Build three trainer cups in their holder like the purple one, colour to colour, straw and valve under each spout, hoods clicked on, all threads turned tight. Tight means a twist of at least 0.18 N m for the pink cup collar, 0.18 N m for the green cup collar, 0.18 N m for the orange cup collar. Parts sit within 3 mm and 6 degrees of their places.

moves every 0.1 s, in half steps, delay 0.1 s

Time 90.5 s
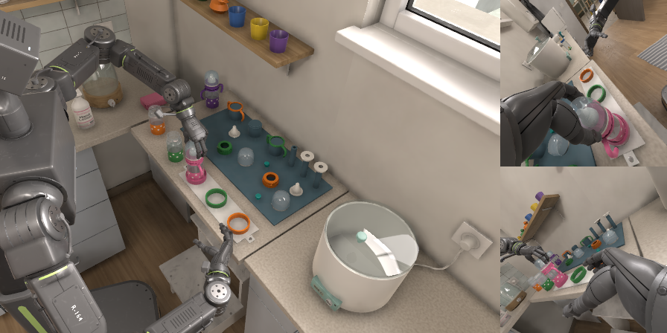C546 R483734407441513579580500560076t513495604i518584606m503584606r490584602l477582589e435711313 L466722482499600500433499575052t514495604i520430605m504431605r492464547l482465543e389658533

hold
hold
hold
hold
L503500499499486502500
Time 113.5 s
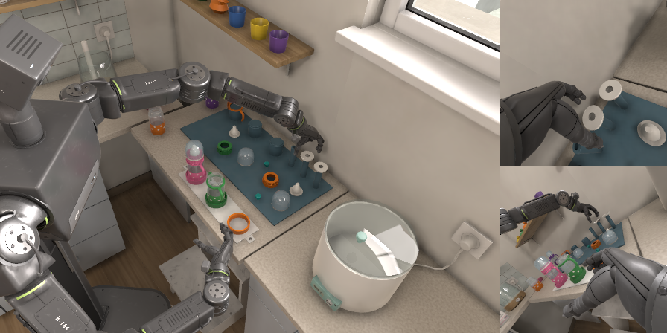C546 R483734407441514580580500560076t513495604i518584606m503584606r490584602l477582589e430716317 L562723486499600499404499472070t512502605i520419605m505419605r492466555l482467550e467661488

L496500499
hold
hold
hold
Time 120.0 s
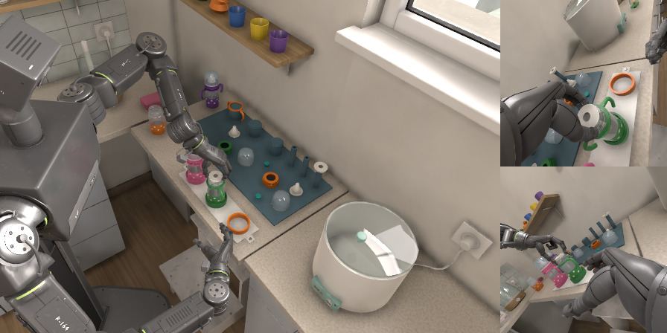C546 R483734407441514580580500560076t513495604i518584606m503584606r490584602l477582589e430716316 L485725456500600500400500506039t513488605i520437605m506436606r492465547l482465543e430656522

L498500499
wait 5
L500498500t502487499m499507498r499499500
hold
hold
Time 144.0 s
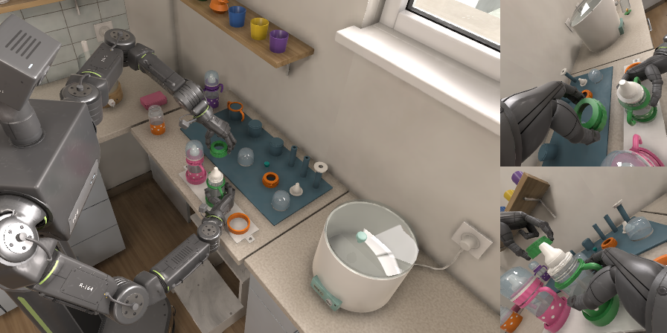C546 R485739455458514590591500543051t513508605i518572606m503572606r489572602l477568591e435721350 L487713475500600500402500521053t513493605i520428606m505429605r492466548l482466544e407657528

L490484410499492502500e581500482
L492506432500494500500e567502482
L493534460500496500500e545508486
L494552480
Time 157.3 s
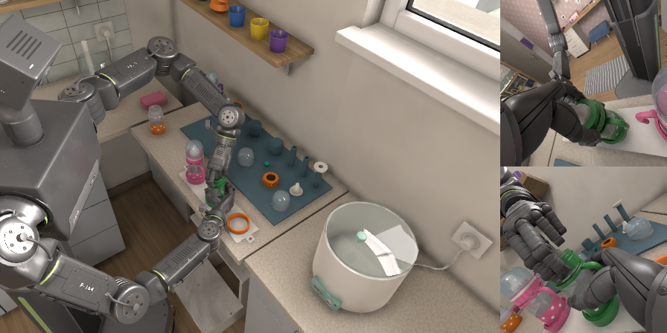C546 R485739455458514590591500542051t513508605i518572605m503572605r490572602l477568591e435721350 L485727457501600500546500589053t513493605i520428606m505427605r492466548l482467544e442657516

hold
hold
hold
hold
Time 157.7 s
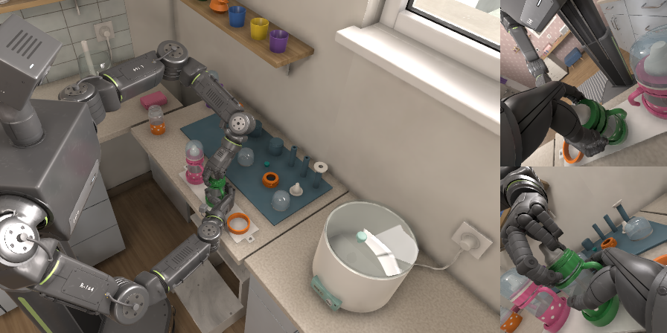C546 R485739455458514590591500542051t513508605i518572605m503572605r490572602l477568591e435720350 L485727456500600499571501570053t513493605i520428606m505428605r492466548l482466544e448656511

hold
Lt500481498i499510499m500511498r500499499
L498498499501502498500t500493500i500504500m500504500
Lt500501500i500499500m500499500r500501500
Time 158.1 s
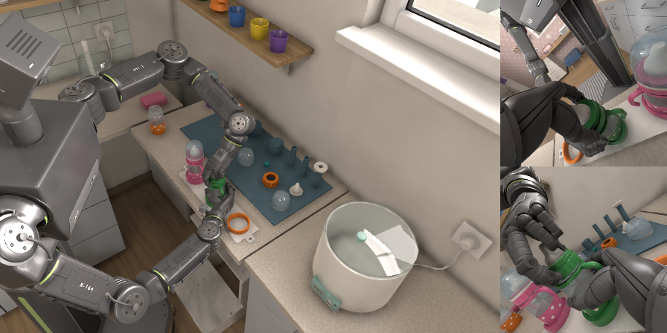C546 R485739455458514590591500542051t513508605i518572605m503572605r490572602l477568591e435720350 L485727456500600499571501570053t513494605i520428606m505428605r492465548l482466544e448656511

L497498498500496500500t500501500i500499500m500499500r500501500
L497498498500458500500t500502500i500498500m500498500e481496518
L497498498502416501500t500502500i500498500m500498500
L498498499500384500500t500505500i500495500m500495500r500500501l500500501
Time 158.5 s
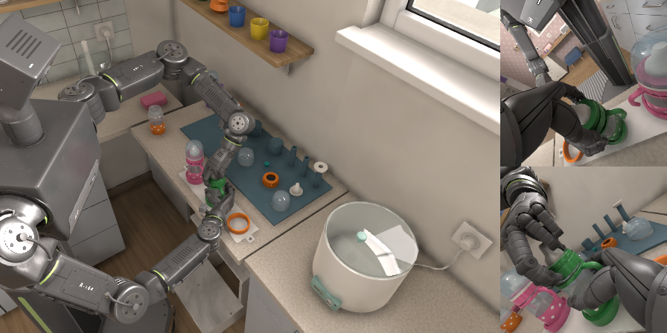C546 R485739455458514590591500542051t513508605i518572605m503572605r490572602l477568591e434720351 L485727456500600500568500574057t513496605i520426605m505426605r492466548l482466544e447656512

L496498499500372500500t500504500i499495500l500501503
L497498501500368500500i500497500r500500504
L497498498500368500500l500501505
L498498496499374497500
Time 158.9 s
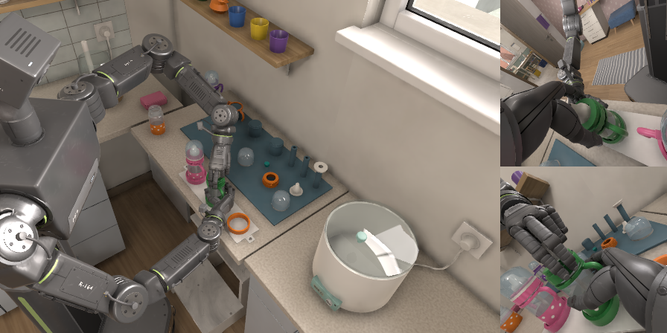C546 R485739455458514590591500542051t513508605i518572605m503572605r490572602l477568591e434720351 L485727457499600501503499600067t513500605i520421606m505421605r492466549l482467546e434656521

L496498495499380497500r500500502l500499502
L496496495498384496500l501500501
L497496493498386496500r500500502
L499496494498382496500
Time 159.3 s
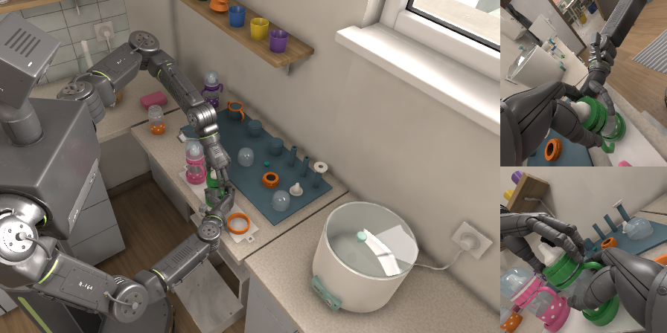C546 R485739455458514590591500543051t513508605i518572605m503572605r490572602l477568591e434720351 L484727457498600502436498577067t513500605i520421606m505421605r492466552l482467549e423657525

L501496496499376497500r500500502l500500501
L502496497501376496500
L501494496501382496500r500500502
L499496494501392496500e596500449
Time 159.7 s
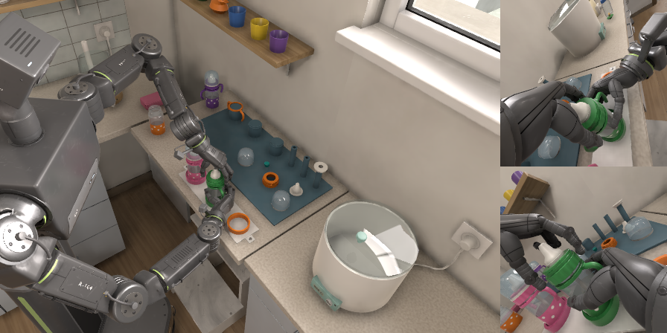C546 R485739455458514590591500542051t513508605i518572605m503572605r490572602l477568591e434720351 L484727456498600500402498517067t513500605i520421606m505421605r492466554l482468550e427659524

L498496496502422497500e582482456
hold
hold
L498498499503496499500
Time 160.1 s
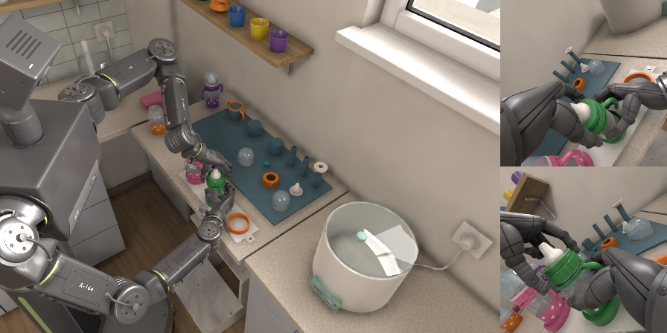C546 R485739455458514590591500543051t513508605i518572605m503572605r490572602l477568591e435721351 L485727456500600499405500468067t513500605i520421606m505421605r492466556l482467550e440658517

hold
hold
L499498497500502500500i500501500m500502500
Lt500494500i500506500m500507500
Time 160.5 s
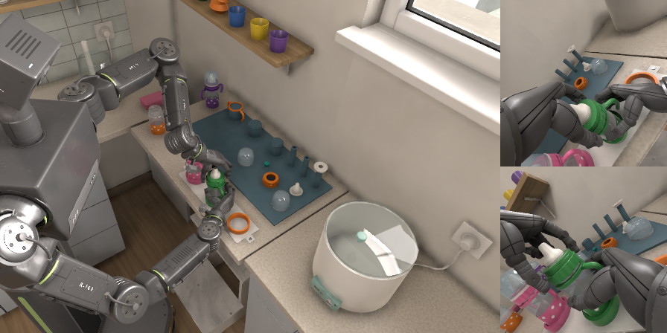C546 R485739455458514590591500543051t513508605i518572605m503572605r490572602l477568591e435721351 L485727456500600500406500466067t513500605i520421606m505421605r492466556l482467550e441657516

Lt500489500i500511500m500512500
L496500499500508500500i500511500m500512500
L497500498500544500500t500502500i500511500m500509500
L497500498500584500500t500493500i499501500m500503499r500500499l500500499
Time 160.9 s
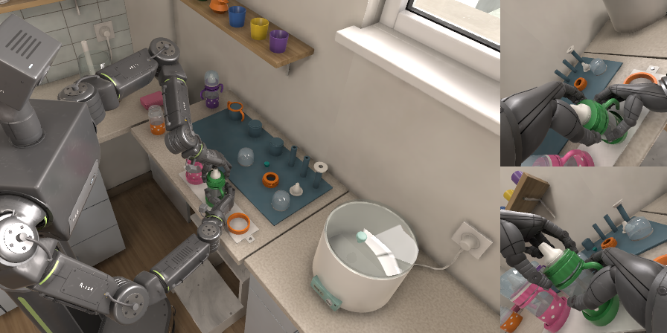C546 R485739455458514590591500543051t513508605i518571605m503572605r490572602l477568591e435721351 L485727456500600500405500468055t513496605i520428606m505428606r492466556l482467550e440657517

L496500499500616500500t500482499i499505500m500506499r500500497l500500498
L493500500499628502500t501471497i499507499m500509498l501500498
L494500501497626501500t501475497i499510499m500511498l501500498
L498500499496620499500t500476497i499513499m500514498r500500498l501499498
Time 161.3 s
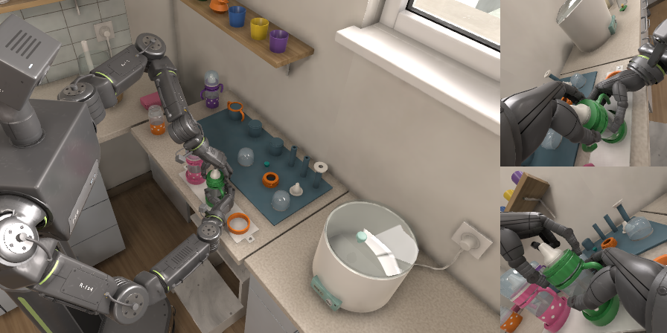C546 R485739455458514590591500542051t513507605i518571605m503572605r490572602l477568591e435721351 L484727456499600501403498524054t513494605i520428606m505428605r492466553l482467549e427657524

L500500500497614498500i499514499m500515497r500500498
L500498500497612498500r500500498l500500498
L500498500498614499500r499500498l500500498
L501498498497622501500
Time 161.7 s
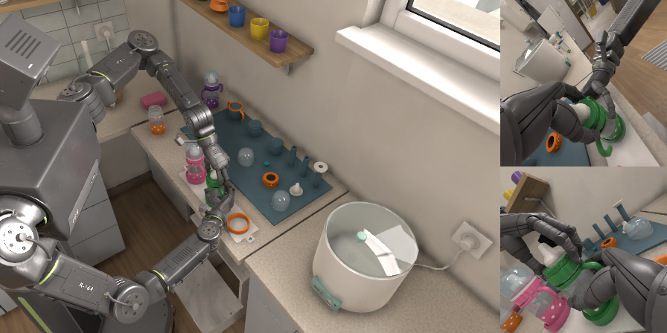C546 R485739455458514590591500542051t513508605i518571605m503572606r490572602l477568591e435721351 L484727456499600501441499580053t513493605i521428605m505427605r492466551l483467547e424656525

L499498497497628501500r500500498l500500498
L501498496497632501500
L499498494497632501500
L498498496499632502500r500499498l500499499e593504439
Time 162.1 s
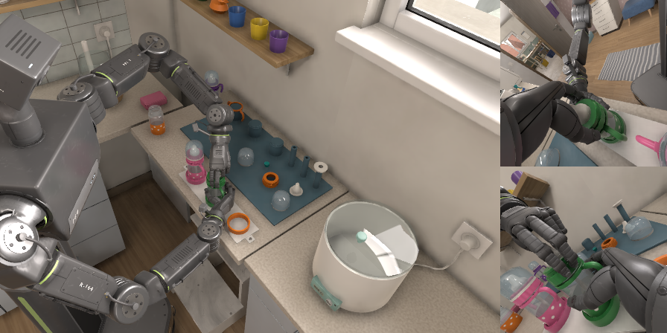C546 R485739455458514590591500542051t513508605i518572605m503572606r490572602l477568591e435720351 L485727457500600501509499600053t513493605i521428605m505427605r492466549l482467544e434656520

L498498496499612502500
L498498496499572502500
Lt492476496m501512498r499499499l500499499
L496498499t487476496
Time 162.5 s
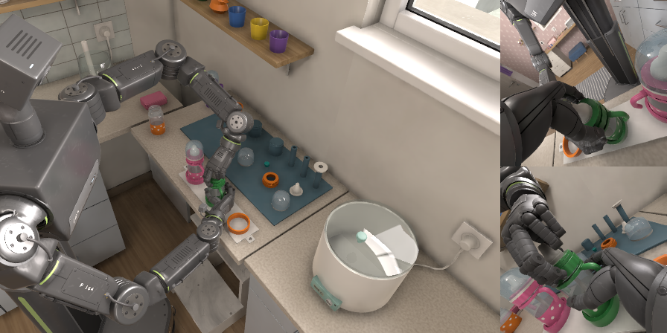C546 R485739455459514590591500542051t514507605i518571605m503571605r490571602l477568591e434721350 L485727456500600500568500574052t522494605i519428605m504430605r492465548l482466543e447657512

Lt485475496
Lt484475495r500499500
Rt500514499i499493500m500495500r500498500 Lt491486499i501507500m501506499
Rt500501500i500499500m500499500r500499500 L497498498502506501500t502499500i500501500m500501500r500501500
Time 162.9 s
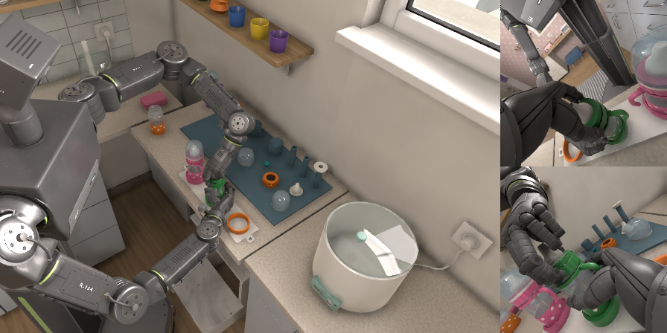C546 R485739455459514590591500541051t514507605i518571605m503571605r490571602l477568591e434721350 L485727456500600499570500571052t519494605i519428605m503430605r491465547l482465543e448657511

Rt500499500i500501500m500501500r500501500l500501500 Lt504501500i500499500m500499500r500501500
Rt500499500i500502500m500502500r500502500l500502500 Lt503501500i500499500m500498500
Rt500499500i500502500m500502500r500503500l500503500 Lt501501500i500498500m500498500
Rt500498500i500503500m500503500r500503500l500504500 Lt500502500i500497500m500497500
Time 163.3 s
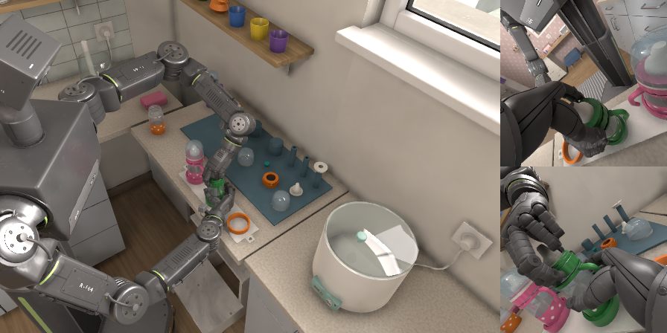C546 R485739455458514590591500542055t514505605i518573605m503573605r490573602l477569591e434721350 L485727456499600500571500570056t522496605i519426605m503429605r491465547l482465543e448657511

R502498489t499493500i500507500m500507500r500508500l500510498 L497486501500498500500t497507500i500493500m501491500r500500502l500500501e499490497
R510496471t499490500i500509500m500510500r500509500l500513496 L501462503500490500500t494506500i501494500r500501503l500502504e486480510
R522494445t499492500r500508500l500510497 L504434512501478498500t493504500m502494500r500501506l500501503e475472520
R531494420m500504500 L508416524500466500500t494501500i501499500l501502503
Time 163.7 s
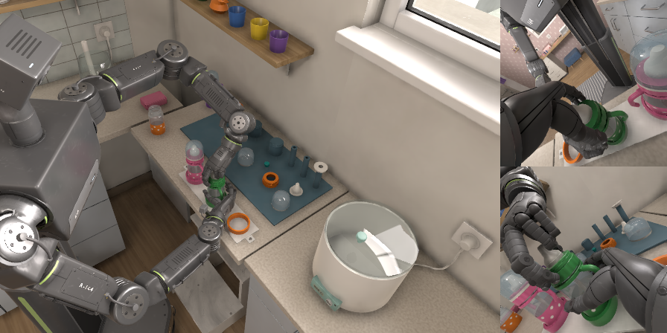C546 R486739454458514590591500542069t513498605i518580606m503580605r490580602l476579590e435720350 L485725457499600500571500571068t519501605i519420605m504421605r492465549l482466544e448655511

R541492402 L511418541500458500500l501500504
R544492390501498498500 L512440561500458500500r500500503
R544492383501494498500e511484443 L513472578500456500500t499500500r500500502
R537490378502492501500e512480441 L507506591500456500500l500500501
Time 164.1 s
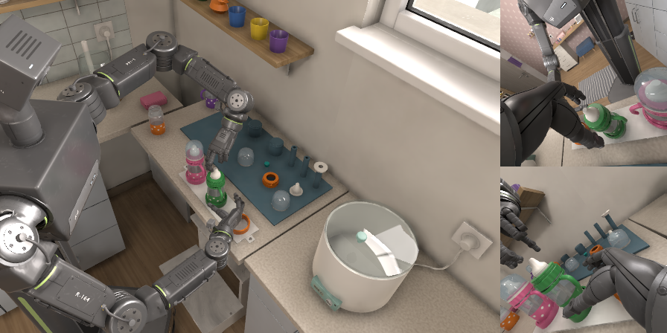C546 R494738436458514589590500543076t513495605i518583605m503584605r490584602l476584588e436719338 L487711465500600500551500586071t514502605i520419605m505419605r492466554l482467549e437652519

R529490376502488501500e512478441 L504528596500452500500r500500501
R519490373502486501500e508478441 L497542599500452500500
R513490372501486498500 L500548598502452501500
R509490370500486500500 L508550596503452499500
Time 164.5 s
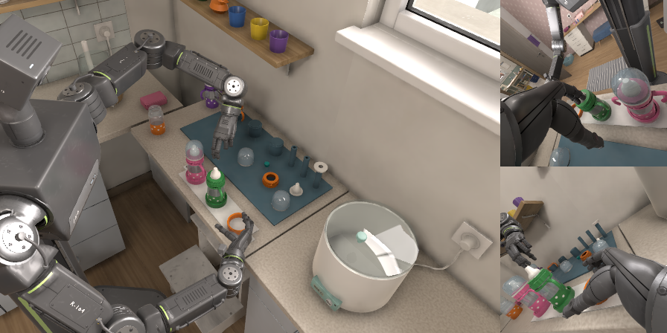C546 R499737418453514587588500548076t513495605i518583605m503584605r490584602l476584588e437716330 L488715479500600499528501596071t513502605i520419605m505419605r492466555l482467550e429654523

R508490371500486500500 L527550590503450499500
R507490373500484500500 L546550579501450498500
R507492385500486500500 L566550563501450498500
R505492398500488500500 L583550545501452498500e560508475
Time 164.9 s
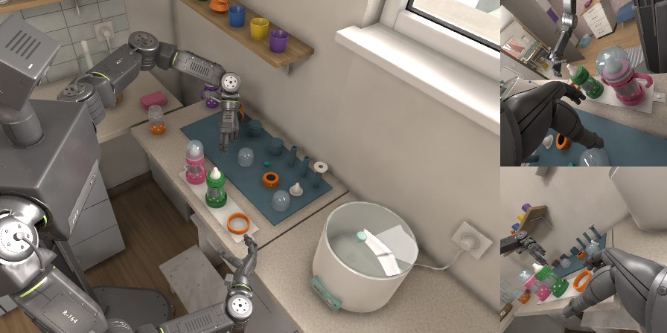C546 R501735393445514582583500555076t513494605i518583605m503584605r490584602l476584588e438712319 L493725497499600499496501600071t513502605i520419605m505419605r492466556l482467550e426658524

R503494423502490501500 L587548531503454499500
R501496455 L581548520503456499500
L560542511502464497500
L533526505502478497500e526522486
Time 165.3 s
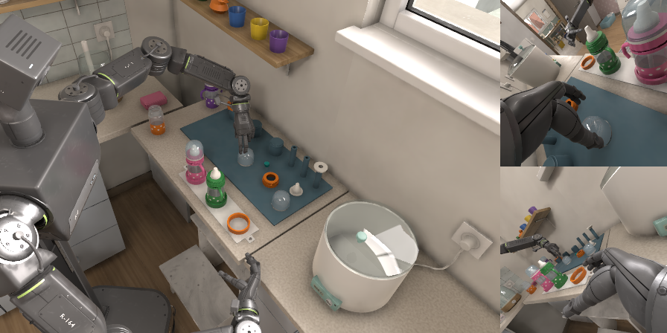C546 R502734381441514580581500559076t513494605i518583605m503584605r490584602l476584588e439709317 L506732503499600499472500596071t513502605i520419605m505419605r492466556l482467550e435659520

Le511514495
L502500497
hold
hold
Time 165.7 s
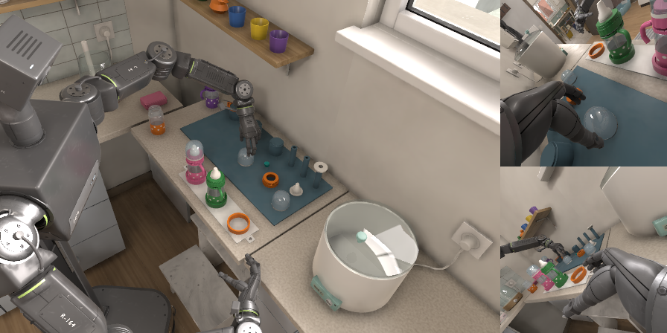C546 R502734381441513579580500560076t513495605i518583605m503584605r490584602l476584588e439710317 L510736504500600500463500593071t513502605i520419605m505419605r492466556l482467550e437662519

L501524496
L502550497
L501568496
L499564497
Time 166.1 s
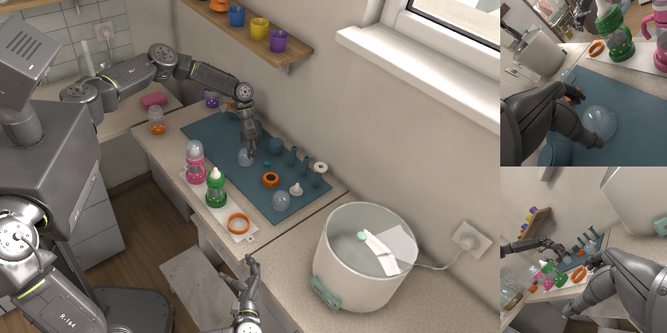C546 R502734381441513580580500560076t513495605i518583605m503584605r490584602l476584588e439710317 L511740503500600500463500593071t513502605i520419605m505419605r492466556l482467550e439663518

L497542498
hold
hold
hold
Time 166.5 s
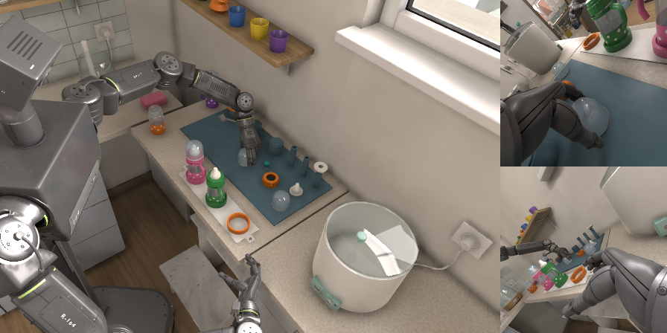C546 R502734381441513579580500560076t513495605i518583605m503584605r490584602l476584588e439710317 L511749503500600500463500593071t513502605i520419605m505419605r492466556l482467550e441668515

hold
Lt499498500i500502500m500503500e501512498
Lt499493500i500508500m500509500
L498498499500498500500t500489500i500512500m500512500
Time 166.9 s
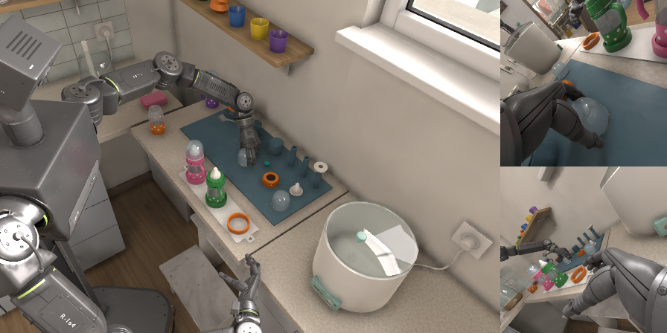C546 R502734381441513580580500560076t513495605i518583605m503584605r490584602l476584588e439710317 L511748503500600500463500593070t513502605i520419605m505420605r492466556l482467550e441668515

Lt500490500i500511500m500512500
Lt500490500i500511500m500512500
L498494496t500495500i500501500m500502500
L496474495t501482499i499505500m500505499r500500498l500500499
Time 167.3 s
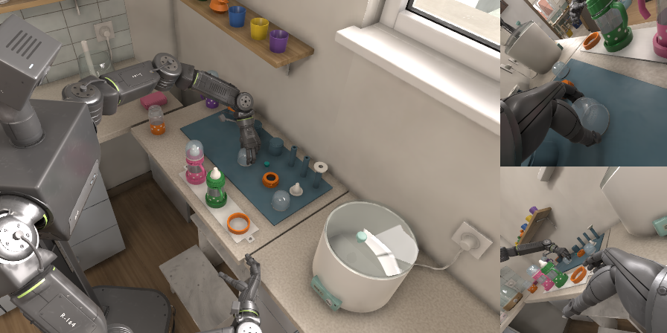C546 R502734381441513579580500560076t513495605i518583605m503584605r490584602l476584588e439709317 L511748503500600500462500593054t513497605i520430606m505431606r492466556l482467550e440669515

L492450490t502469496i499510499m500510497l500500498
L483430472t502469495i499513499m500513497r500500497l501500498
L471420450t502469494i499517498m500516496l501500498
L458416429m500517496r500500498l501499498
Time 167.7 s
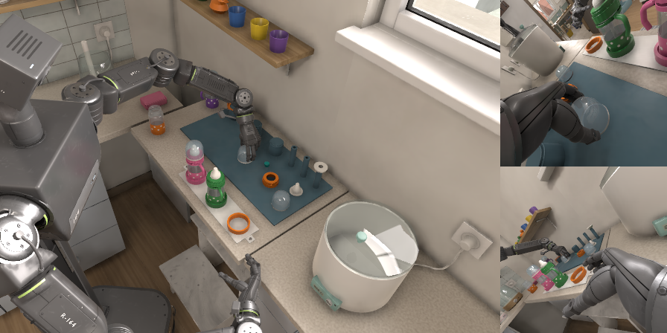C546 R502734381441513579580500560076t513495605i518583605m503584605r490584602l476584588e439709317 L510742502500600500462500592051t513492605i520429606m505430605r492466554l482467548e437666518

L452416416t501471494r500500498l500500498
L448416408r500500498l500500498
L447416405499502502500
L446414407r500500498l500500498
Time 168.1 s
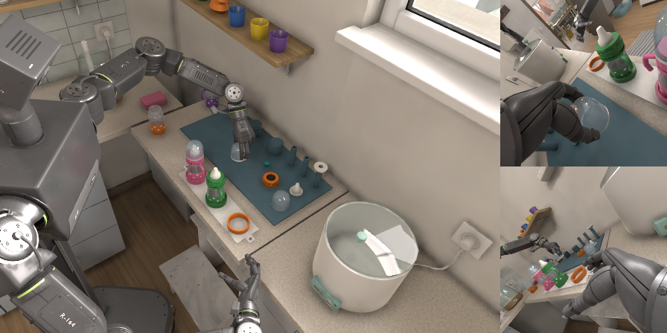C546 R502734381441513579580500560076t513495605i518583605m503584605r490584602l476584588e440709317 L503728489501600501462500592049t513492605i520430606m505431605r492466551l482467546e428660523

L446414407
L446418404
L446424404r500499498l500499499
L450438409
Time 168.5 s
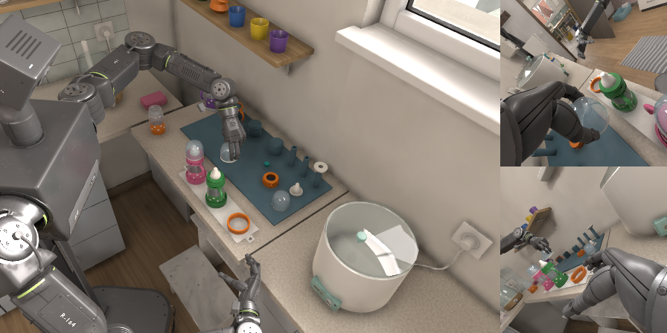C546 R502734381441513579580500560076t513495605i518583605m503584605r490584602l476584588e440709317 L495714473500600501462499593049t513492605i520430606m505431605r492467549l482467544e422657526

L453458419
L464486435
L471514452
L482542473
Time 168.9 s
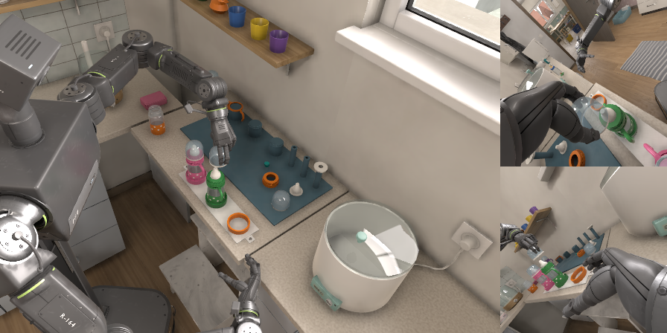C546 R502734381441513579580500560076t513495605i518583605m503584605r490584602l476584588e440709317 L487706459500600501462500593049t513492605i520430606m505431605r492466548l482466543e421656526

L490556486498502499500
L494546494
hold
L497506498500500500500
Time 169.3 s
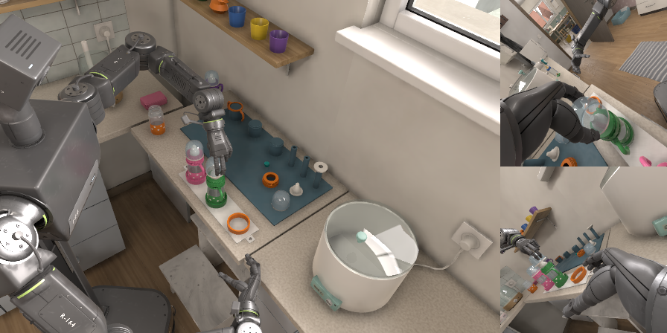C546 R502734381441513579580500560076t513495605i518583605m503584605r490584602l476584588e440709317 L485714456500600500463500593050t513493605i520430606m505431605r492466548l482466543e423657525

Lt503469494r500499499l500499499
hold
L498500499
L497510501
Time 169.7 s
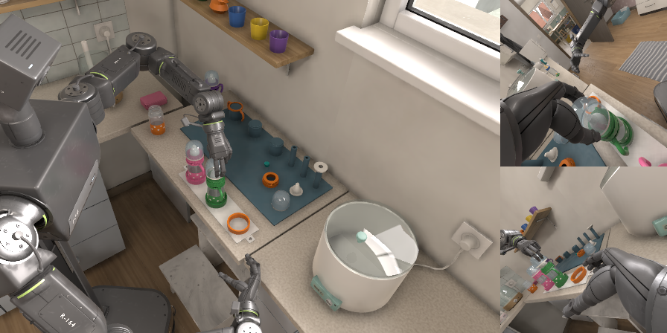C546 R502734381441513579580500560076t513495605i518583605m503584605r490584602l476584588e440709317 L485715456500600500463500593052t513494605i520430606m505431605r492465547l482465542e423657525

L498522503
L496528502
L497530501
L497526498
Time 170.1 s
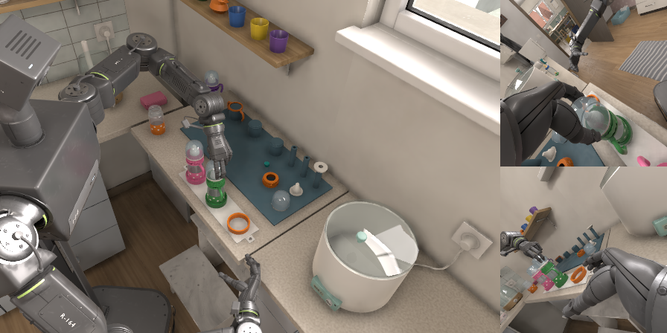C546 R502734381441513580580500560076t513495605i518583605m503584605r490584602l476584588e440709317 L485718456500600500463500593052t513494605i520430606m505431605r492465547l482465542e423658525

L498526499e511498498
L498526499
L496530499
L497530501
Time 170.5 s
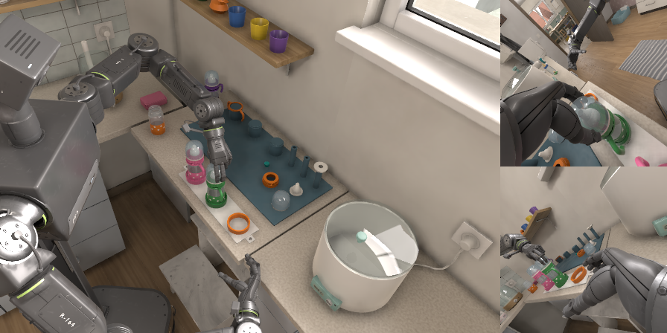C546 R501734381441513580580500560076t513495605i518583605m503584605r490584602l476584588e440709317 L485721456501600500463501593052t513495605i520430605m505431605r492465547l482465542e424658525

hold
hold
L496522502
L496512502
L496500502
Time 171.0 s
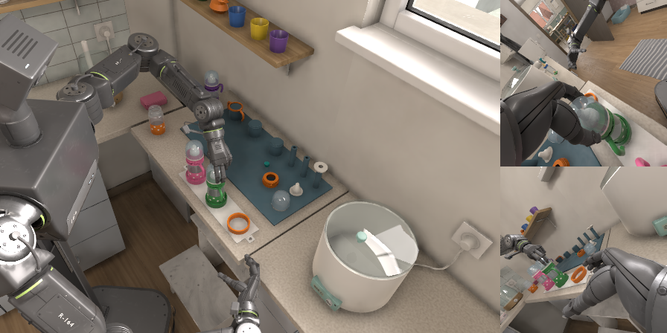C546 R501734381441513580580500560076t513495605i518583605m503584605r490584602l476584588e440709318 L485722456501600500463501593052t513496604i520431605m505432604r492465547l482465542e425658524

L496492502
L496486502
L496486499
hold
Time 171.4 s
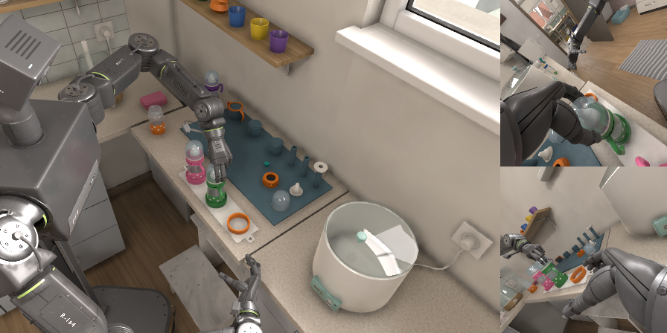C546 R502734381441513580580500560076t513495605i518583605m503584605r490584602l476584588e440709317 L485721456500600500463500593052t513495604i520430605m505431605r492465547l482465542e424658525

hold
hold
hold
hold
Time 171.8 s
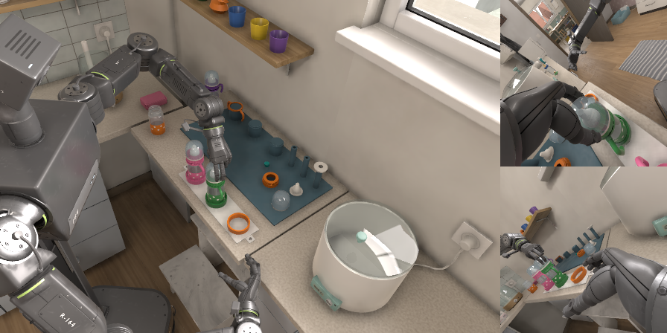C546 R502734381441513580580500560076t513495605i518583605m503584605r490584602l476584588e440709317 L485720456500600500463500593052t513495605i520430605m505431605r492465547l482465542e424658525

hold
L497498501
Lt501467494r499499500
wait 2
L497498501502474501500
L497498501502452501500
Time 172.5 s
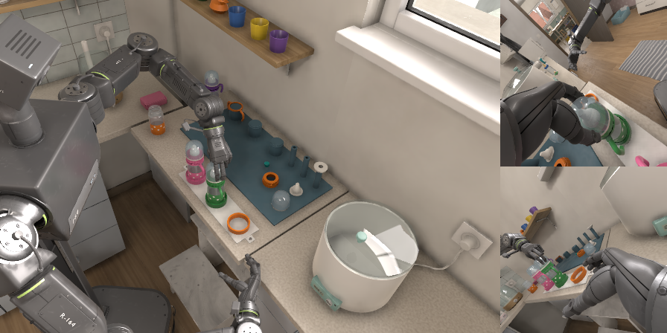C546 R502734381441513580580500560076t513495605i518583605m503584605r490584602l476584588e440709317 L485720456500600500463500593052t513495604i520430605m505431605r491464547l482465542e424658525

L498498499500454500500
L498500499498474499500
L498504499
L498508499
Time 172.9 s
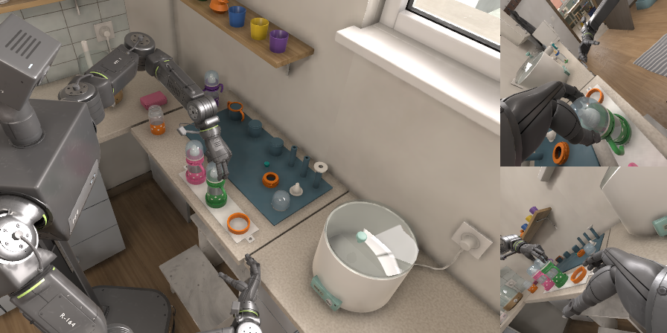C546 R502734381441513579580500560076t513495605i518583605m503584605r490584602l476584588e440709317 L485720456500600499443501582052t512495604i520430605m505431605r491464547l482465542e421658526

hold
hold
hold
L497498498500502500500t502475497i499512499m500512498
Lt501491500i500504500m500504500
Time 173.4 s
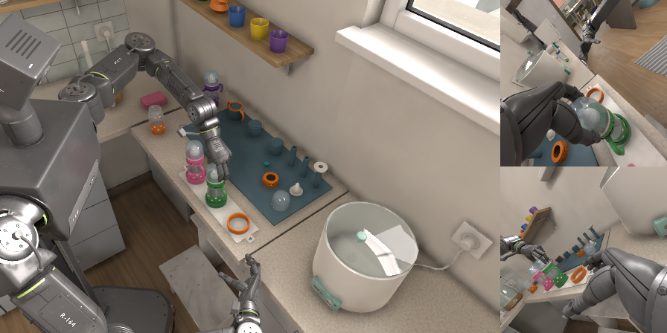C546 R502734381441513579580500560076t513495605i518583605m503584605r490584602l476584588e440709317 L485721456500600499443501582052t512495604i520430605m505431605r491464547l482465542e421658526

Lt500501500i500499500m500499500
Lt500501500i500499500m500499500
Lt500502500i500498500m500498500
L498494499t500502500i500498500m500498500
L498474499t500505500i500494500m500493500r500501501l500501501
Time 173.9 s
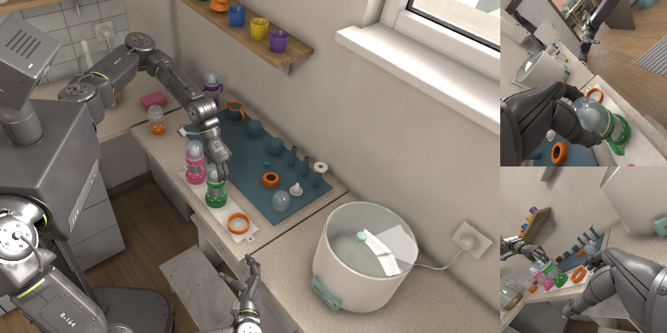C546 R502734381441513579580500560076t513495605i518583605m503584605r490584602l476584588e440709317 L485721456500600499443501582057t512498604i521428606m505429605r491464547l482465542e421658526

L497450501t500505500i499492500m500491500l501502502
L490434508t500502500m500493500r500502505l500501503
L481432521r500501504l501502504
L466446545500498500500l500501505
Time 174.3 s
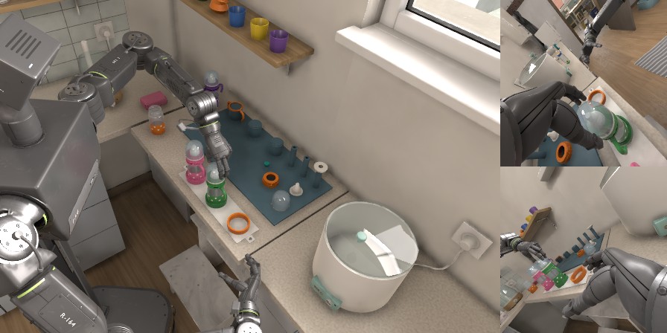C546 R502734381441513579580500560076t513495605i518583605m503584605r490584602l476584588e440709317 L485715457500600499443501582070t512503604i520421606m505421605r491465549l482466544e419657526

L451462566r500500502
L434480588499496502500e384514512
L426492602501496503500r500500502l501500502e374522506
L421498609501496503500
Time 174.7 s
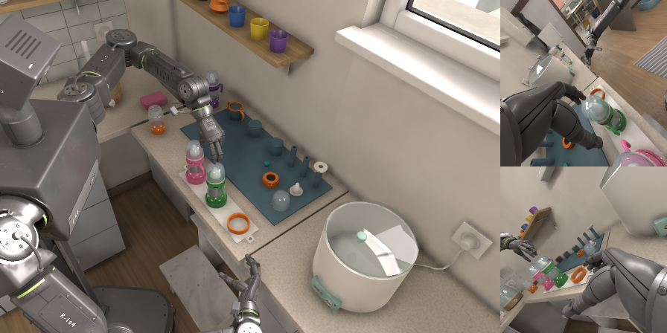C546 R502734381441513579580500560076t513495605i518583605m503584605r490584602l476584588e440709317 L478707467501600499442501582070t512502604i520420606m505420605r491466553l482467549e405657529

L420500610502496501500r500500502
L419502612502496501500
L419504612502496501500
L421512613502496501500r500500501e399522467
